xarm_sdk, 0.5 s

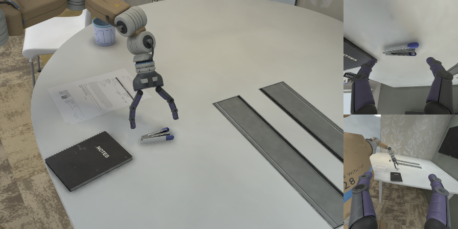R 289 -110 381, -3 100 -7, 99 4 14, 126, tips 0 -74 146, 0 74 147. L 248 667 62, 53 -7 -85, 14 99 0, 120, tips 0 68 146, 0 -68 147. Camera 1267 171 984, -69 38 -62, 47 88 2
right.set_servo_cartesian([288.9, -109.7, 381.0, 117.6, -81.1, 154.3])
right.set_gripper_position(850)
right.move_thumb(0.0, -74.4, 146.1)
right.move_index(0.0, 73.6, 146.7)
left.set_servo_cartesian([248.2, 667.4, 61.8, -180.0, 32.1, 172.0])
left.set_gripper_position(807)
left.move_thumb(0.0, 68.1, 146.2)
left.move_index(0.0, -68.2, 147.0)

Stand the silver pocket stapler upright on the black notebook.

right.set_servo_cartesian([289.3, -109.2, 380.9, 117.2, -81.0, 154.7])
left.set_servo_cartesian([263.1, 666.0, 17.5, -180.0, 32.1, 173.0])
left.set_gripper_position(730)
left.move_thumb(0.0, 62.9, 146.8)
left.move_index(0.0, -60.7, 148.1)
